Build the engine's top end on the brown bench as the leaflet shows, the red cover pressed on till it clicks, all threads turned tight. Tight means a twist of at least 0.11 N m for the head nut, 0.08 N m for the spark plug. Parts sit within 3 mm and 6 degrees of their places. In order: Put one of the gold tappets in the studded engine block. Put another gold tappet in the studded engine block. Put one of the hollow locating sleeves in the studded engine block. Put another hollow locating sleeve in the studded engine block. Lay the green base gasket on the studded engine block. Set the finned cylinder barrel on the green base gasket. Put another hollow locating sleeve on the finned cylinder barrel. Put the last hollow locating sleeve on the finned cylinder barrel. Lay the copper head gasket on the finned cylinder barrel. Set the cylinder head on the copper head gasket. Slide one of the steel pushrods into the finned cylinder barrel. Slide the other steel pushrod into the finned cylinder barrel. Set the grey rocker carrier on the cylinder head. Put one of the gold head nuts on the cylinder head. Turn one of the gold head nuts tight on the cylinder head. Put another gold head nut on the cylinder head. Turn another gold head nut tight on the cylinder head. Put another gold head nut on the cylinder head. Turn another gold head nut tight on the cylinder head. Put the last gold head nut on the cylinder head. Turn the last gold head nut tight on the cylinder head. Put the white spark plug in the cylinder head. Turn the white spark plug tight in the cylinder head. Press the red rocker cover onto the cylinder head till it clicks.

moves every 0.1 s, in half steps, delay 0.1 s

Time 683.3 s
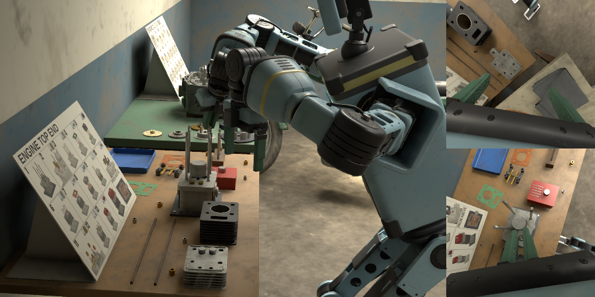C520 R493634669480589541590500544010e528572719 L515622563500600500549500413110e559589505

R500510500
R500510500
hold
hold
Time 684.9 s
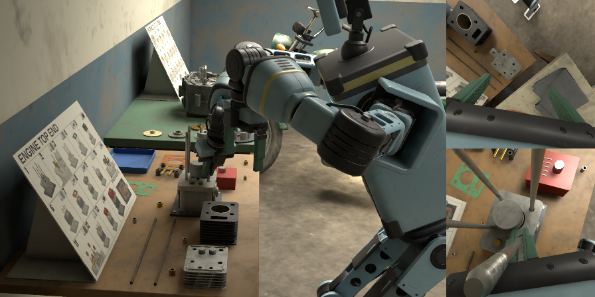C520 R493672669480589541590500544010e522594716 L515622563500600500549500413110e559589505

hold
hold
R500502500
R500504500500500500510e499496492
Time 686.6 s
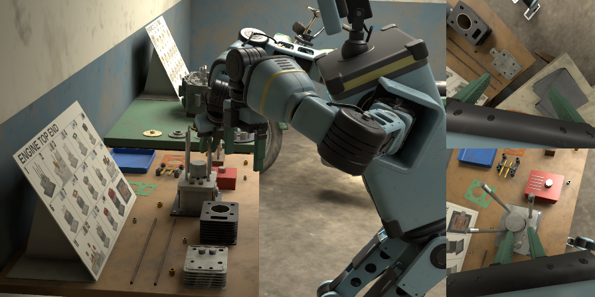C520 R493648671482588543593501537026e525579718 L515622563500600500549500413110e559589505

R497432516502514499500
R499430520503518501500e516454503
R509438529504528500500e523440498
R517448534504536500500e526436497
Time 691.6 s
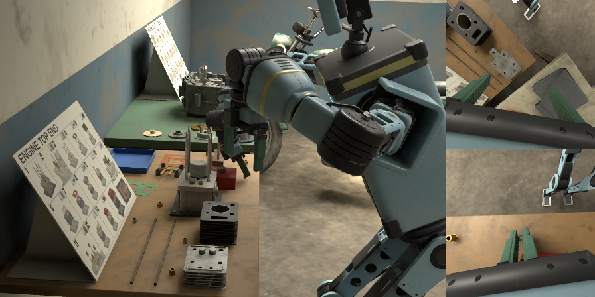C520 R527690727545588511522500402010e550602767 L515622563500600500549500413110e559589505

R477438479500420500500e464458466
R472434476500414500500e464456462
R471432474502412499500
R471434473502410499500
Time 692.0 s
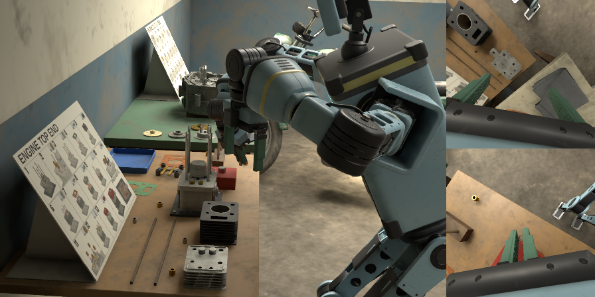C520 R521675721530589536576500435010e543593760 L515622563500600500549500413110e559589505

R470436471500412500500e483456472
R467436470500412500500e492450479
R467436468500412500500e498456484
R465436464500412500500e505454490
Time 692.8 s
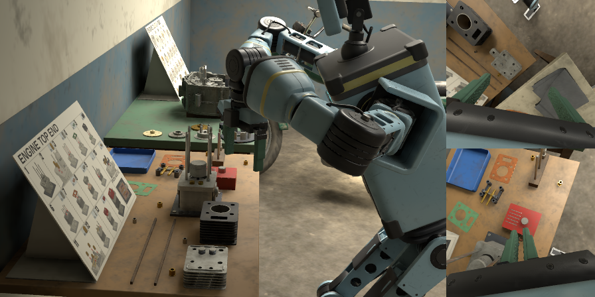C520 R506647704471588536578501562010e544575755 L515622563500600500549500413110e559589505

R463446448500412500500
R464450443500412500500
R463452441500410500500
R466452442500412500500e520492518
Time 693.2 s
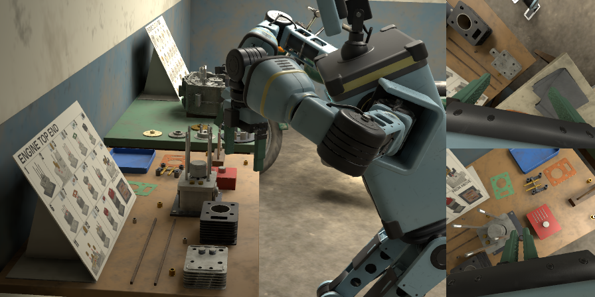C520 R498636692454588510522500598010e548572758 L515622563500600500549500413110e559589505

R470458443498418501500
R478484457498438501500
R487512477500462500500
R494514489500482500500
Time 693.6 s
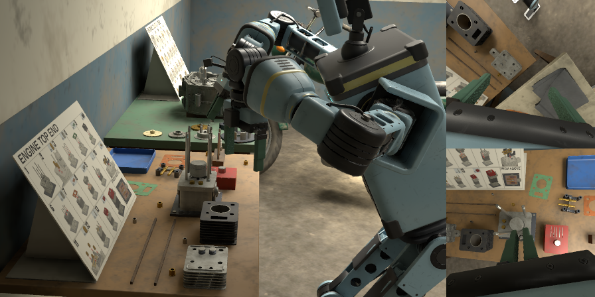C520 R493632683455588488475500597010e549573759 L515622563500600500549500413110e559589505

hold
hold
hold
R501504502
R501508502
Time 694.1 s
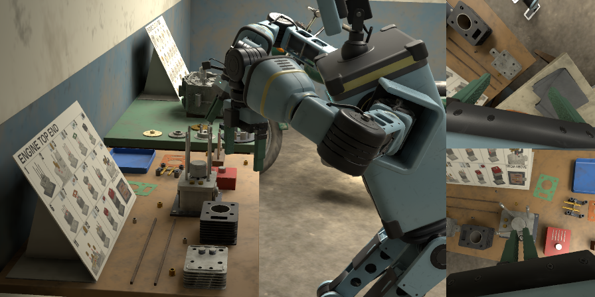C520 R493633682455588487472500596010e549574760 L515622563500600500549500413110e559589505

R501512502
R501512502
R500512500
R500510500
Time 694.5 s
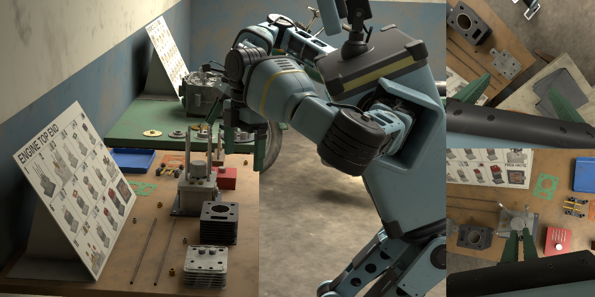C520 R493635683455588487473500596010e548575760 L515622563500600500549500413110e559589505

R500506500
hold
hold
R500532500
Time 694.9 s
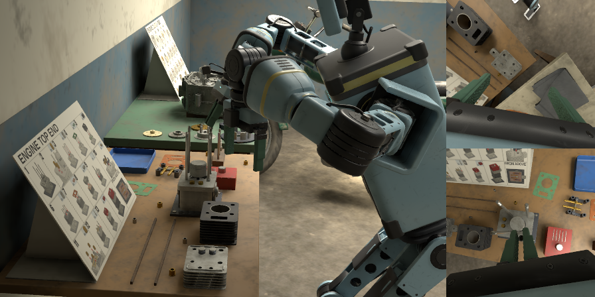C520 R493636682455588487473500596010e548575760 L515622563500600500549500413110e559589505

R500564500e487526499
R500578500e483532496
R500578500e483536494
R502582499e484538497
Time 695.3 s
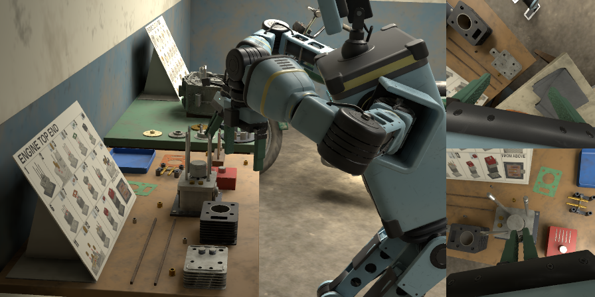C520 R493650683455588487473500596010e545582759 L515622563500600500549500413110e559589505

R500578500
R500576500
R500572500
R500554500
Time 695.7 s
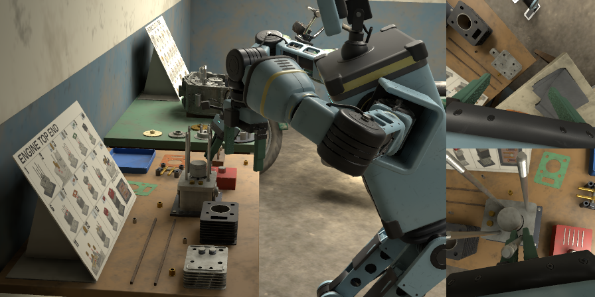C520 R493667682455588487472500596010e541592758 L515622563500600500549500413110e559589505

R500532500
R500514500
hold
hold
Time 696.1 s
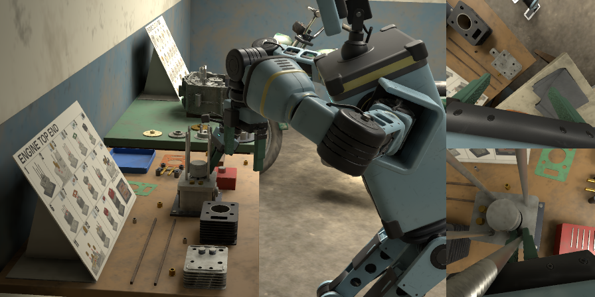C520 R493674682455588487472500596010e541594757 L515622563500600500549500413110e559589505

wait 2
R500502500
R500506500500500500510
R500506500500500500505
R500502500
hold
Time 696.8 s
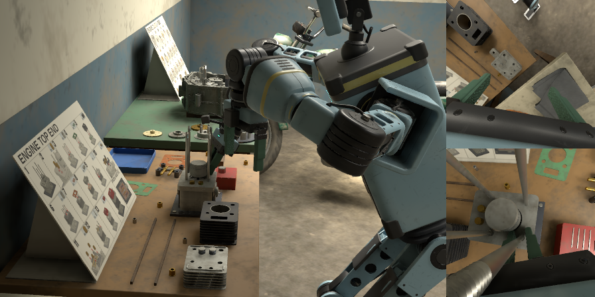C520 R493674683455588487472500596015e541595757 L515622563500600500549500413110e559589505

hold
hold
R500460500
R500418500
R499394498e519436510
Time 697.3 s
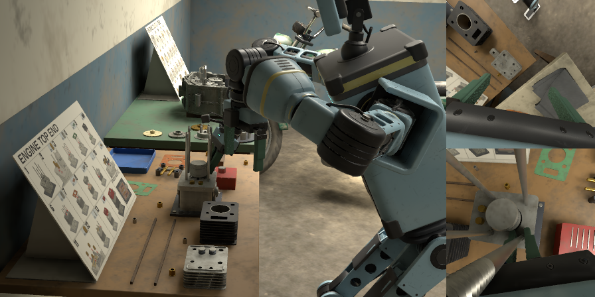C520 R493668683455588487473500596015e542590758 L515622563500600500549500413110e559589505

R500386500e523432504
R500384500
R500390500
R499400498
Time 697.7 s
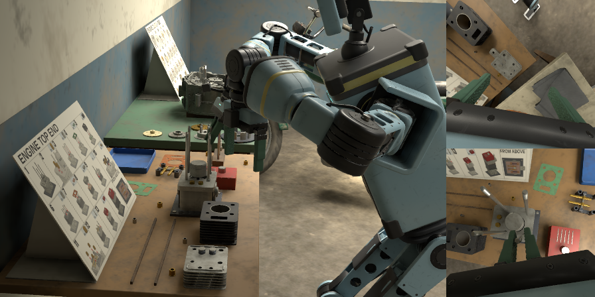C520 R493643683455588487473500596015e548577760 L515622563500600500549500413110e559589505

R500420500
R498454501
hold
hold
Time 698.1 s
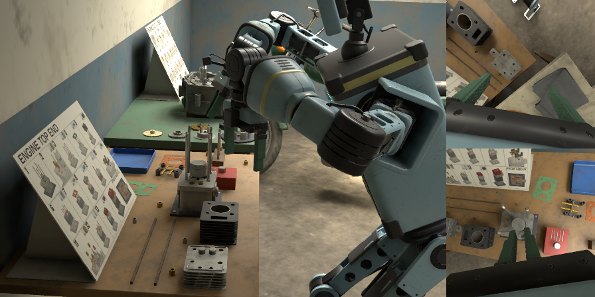C520 R493629683455588487473500596015e550572760 L515622563500600500549500413110e559589505

R500502500
B501500500
B510500500
B525500500
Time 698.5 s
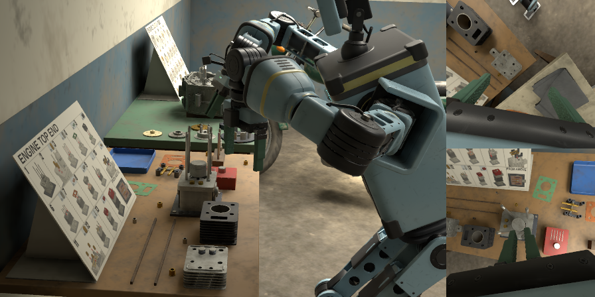C520 R492629683454588487473500596015e548572760 L514622563500600500549500413110e558589505

B538500500
B544500499
B539500499
B525500500
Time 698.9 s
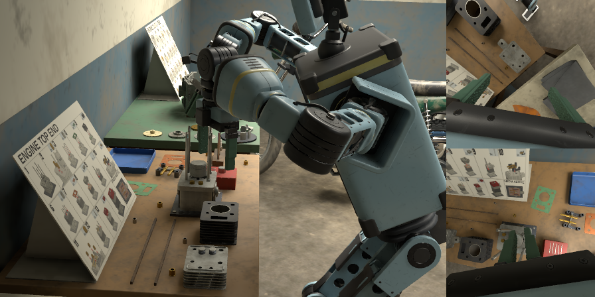C520 R473630684455588487473501596015e531572761 L495622565501600500549500413110e540589506

hold
hold
hold
hold
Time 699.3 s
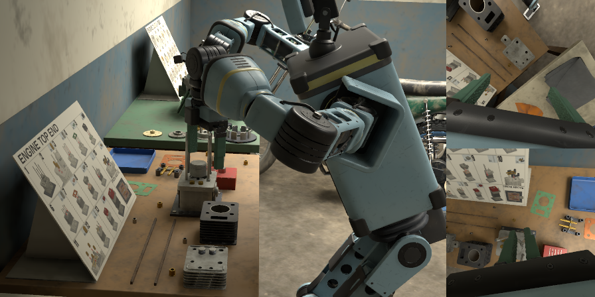C520 R473629684455588487473500596015e529572761 L495622565500600500549500413110e538589506

hold
hold
hold
R479528512502508493540
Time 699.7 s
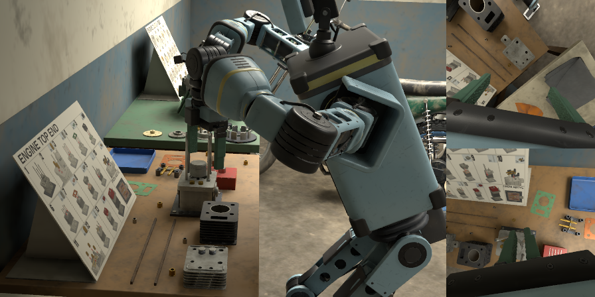C520 R472629684455588487473500596015e529572761 L494622565500600500549500413110e538589506

R453560524503518486540
R439580531503524480540
R432588534504526477540e458534469
R432590534502526478540e455536459
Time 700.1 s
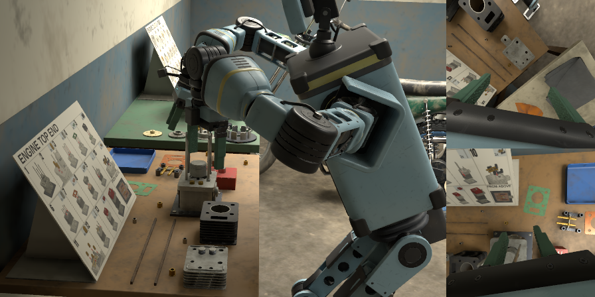C520 R460646690467594496489500599062e521579755 L494622565500600500549500413110e538589506

R432590534502526478540
R430590537500528477533
R432588534498528477500
R438580529497524482500
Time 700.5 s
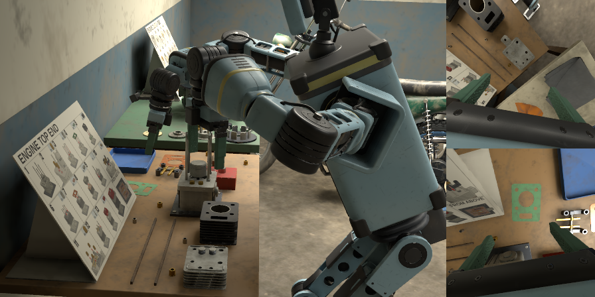C520 R445666698485599501510500600110e511591745 L494622565500600500549500413110e538589506

R447568524498520484500
R453560522499518485500
R456554519498516488500
R463546514497514491500
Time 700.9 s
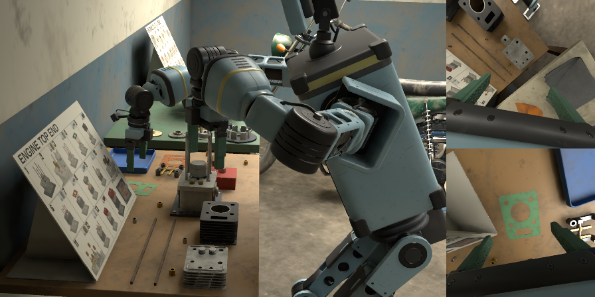C520 R434680703497600501524500597110e505604732 L494622565500600500549500413110e538589506

R478526508498508494500
R493508503
hold
hold
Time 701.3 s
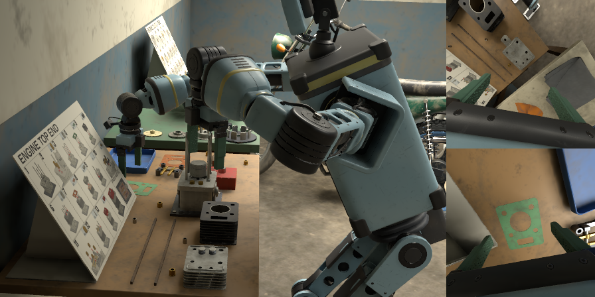C520 R432684704500600500527500596110e503609726 L494622565500600500549500413110e538589506

R498530501e496512484
R497560499
R499568498
R500560500
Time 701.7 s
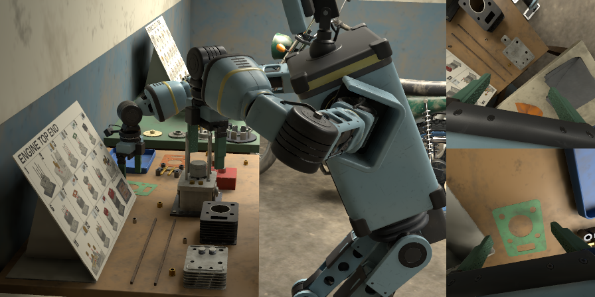C520 R432694704500600500527500596110e503615721 L494622565500600500549500413110e538589506

R500534500
hold
hold
hold
R500502500500500500470
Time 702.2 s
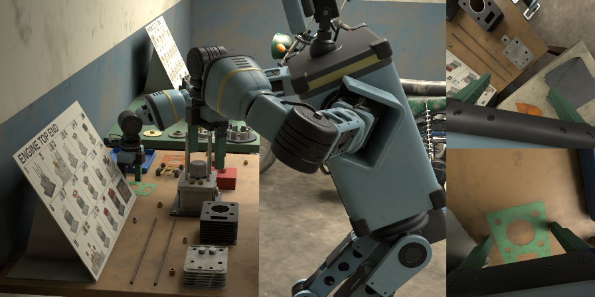C520 R432698704500600501527500596110e503618719 L494622565500600500549500413110e538589506

hold
hold
hold
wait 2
R500462500
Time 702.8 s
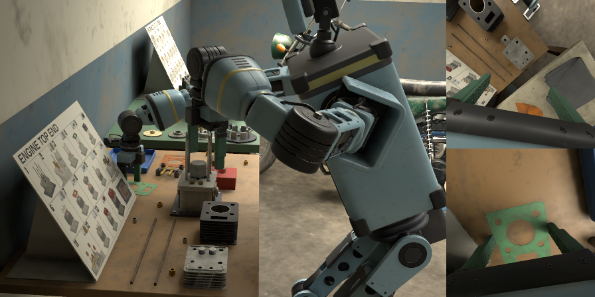C520 R432698704500600501527500596099e503618719 L494622565500600500549500413110e538589506

R500422500
R502392499500504500500e499426539
R512386493499510498500e503422537
R526382488499522498500e512422544
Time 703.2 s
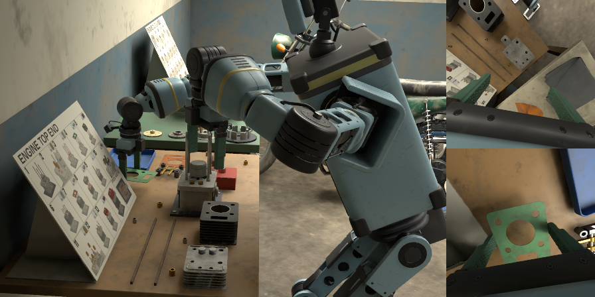C520 R432680704499600501530500596099e504603728 L494622565500600500549500413110e538589506

R538388482499534498500e519424546
R550392475499546498500e522424541
R559400469499552498500e525432538
R562398466500556500500e527432533
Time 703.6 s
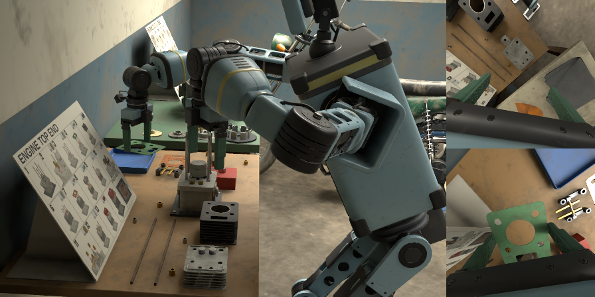C520 R441656699499600500555500583099e508587738 L494622565500600500549500413110e538589506

R567404467499556498500e528434524
R571410463499558498500e530432517
R581426459499562498500
R591440451499564498500
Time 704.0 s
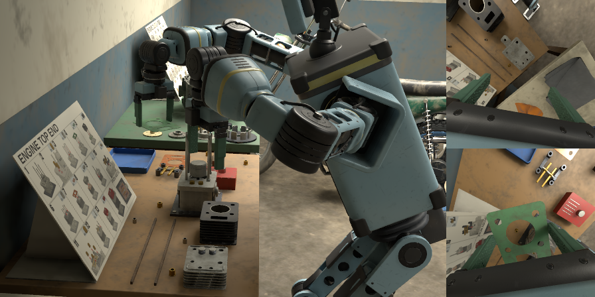C520 R456636691499600500585501552099e515573743 L494622565500600500549500413110e538589506

R601464450499562498500
R604492446499560498500e523460504
R600512448499554498500e516466498
R575530461499540498500e504486494
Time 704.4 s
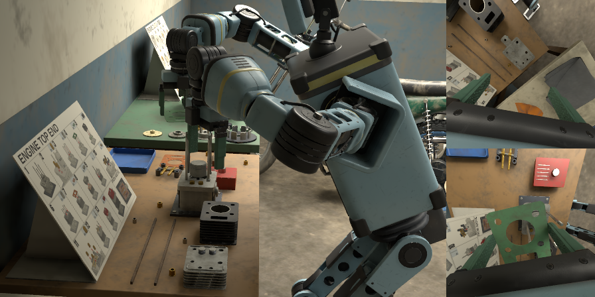C520 R478630680499600500600501508099e520564744 L494622565500600500549500413110e538589506

R545538477499524498500e496502495
R519528489e494506496
hold
hold
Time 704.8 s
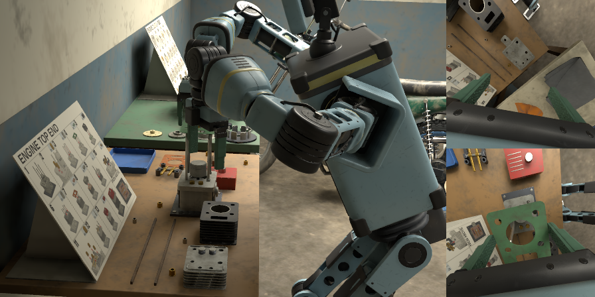C520 R486635676500600500600500493099e520564744 L494622565500600500549500413110e538589506

R502500499
hold
R500504500500502500500
R500512500
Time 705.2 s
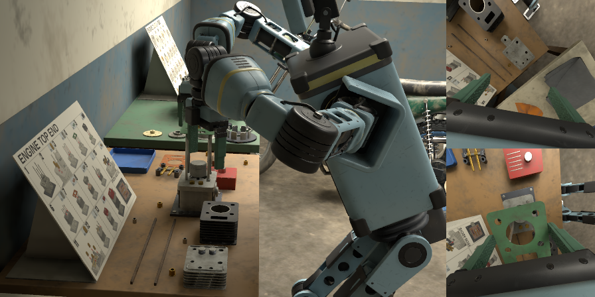C520 R486636676500600500600500493099e520564744 L494622565500600500549500413110e538589506

R500536500
R500560500
R500574500e483528494
R500576500
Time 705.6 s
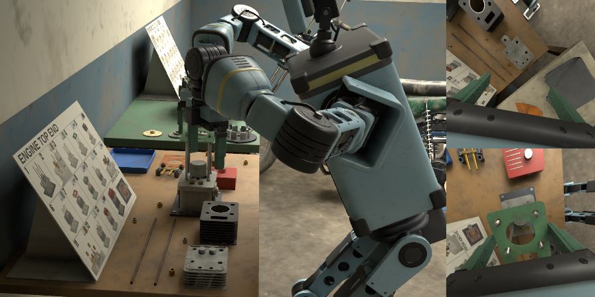C520 R486645676500600500600500492099e517569743 L494622565500600500549500413110e538589506

R500576500
R500576500
R500574500e481536490
R500568500e485526489
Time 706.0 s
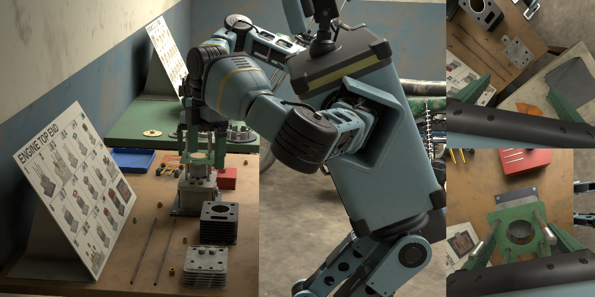C520 R487663676500600500600500493099e512578741 L494622565500600500549500413110e538589506

R500550500e488524492
R500532500e493520498
Re497506497
R503506501
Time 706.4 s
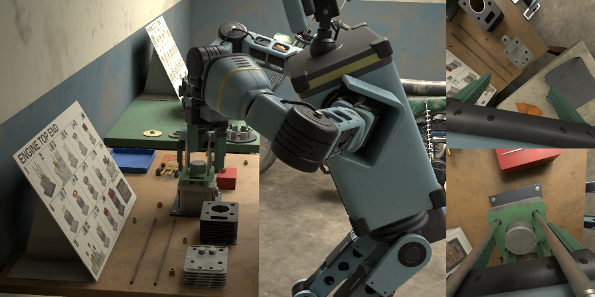C520 R487672676500600500600500493099e511581740 L494622565500600500549500413110e539588506

R500500500
hold
hold
hold
R500498500
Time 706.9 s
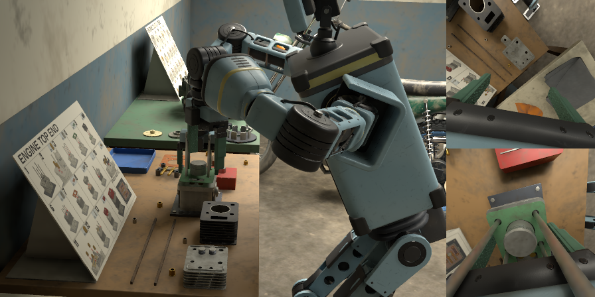C520 R487672676500600500600500493099e511581740 L494622565500600500549500413110e539588506

hold
R500498500
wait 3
R500506500
R500512500
hold
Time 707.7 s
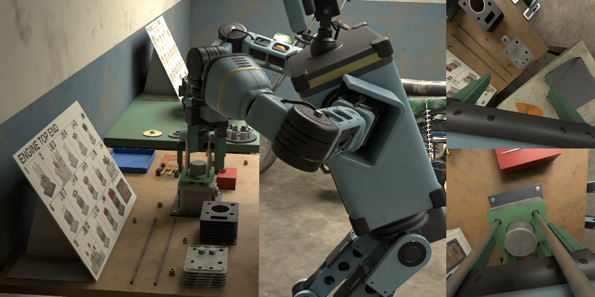C520 R487673676500600500600500493099e510582740 L494622565500600500549500413110e539588506

hold
hold
R500506500
R500512500
